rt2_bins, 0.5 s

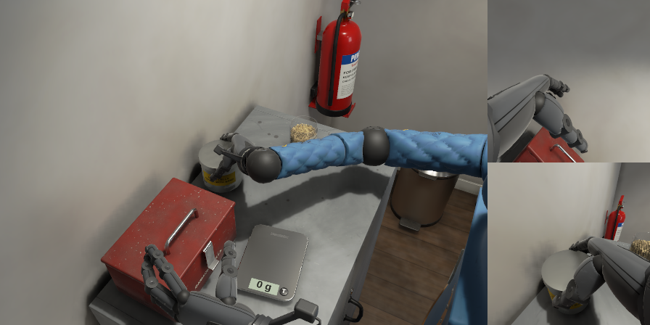R 719 -105 970, 64 10 -76, 25 -96 9, 96, tips 16 -4 123, 30 114 120, 6 105 125, -17 99 121. L 526 259 1188, 72 -69 1, -67 -69 -27, 96, tips 17 13 122, 29 -106 124, 6 -107 125, -18 -107 121. Camera 264 522 1732, 37 -60 -71, -87 -48 -5

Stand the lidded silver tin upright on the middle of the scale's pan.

0 84 130 159 128 127 150 40 128 128 128 128 128 128 128 128 128 128 126 128 128 128 128 128 128 128 0 128 128 128 128 128 128 128 128 128 128 128 128
